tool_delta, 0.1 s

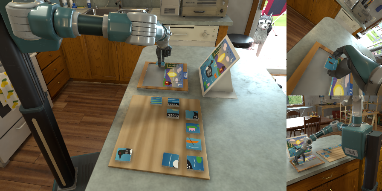R 87 490 1003, 0 100 -2, 23 2 97, 46, tips 15 14 124, 24 74 126, 7 75 125, -10 42 57, -22 42 52. Base. Camera 1472, -1 58 81, 100 2 0

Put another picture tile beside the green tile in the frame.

R500511501498500493485t500508500i500496499m500496499r500500500l501500500 B500500500
